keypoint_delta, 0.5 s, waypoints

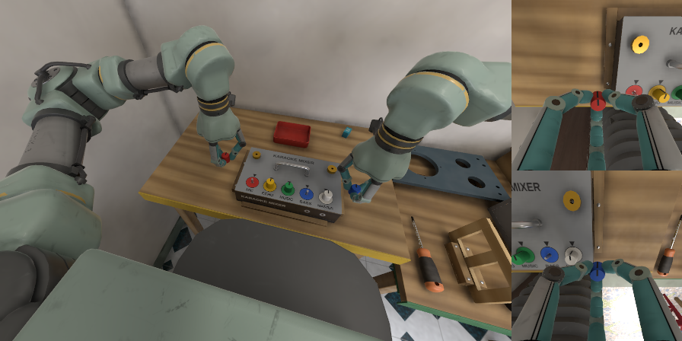R 230 367 231, 0 100 0, 71 0 -70, 14, tips 0 -14 146, 13 9 146, -13 7 145. L -83 368 332, 0 100 0, 96 0 27, 15, tips 0 17 146, 12 -8 145, -12 -8 146. Base. Camera 487, 0 79 62, 100 0 0

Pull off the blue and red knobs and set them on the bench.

R563573483511500490492499509t500521488i475485483m524486483 L412566502488501495515501503t500486493i484510489m517510489 B500500500
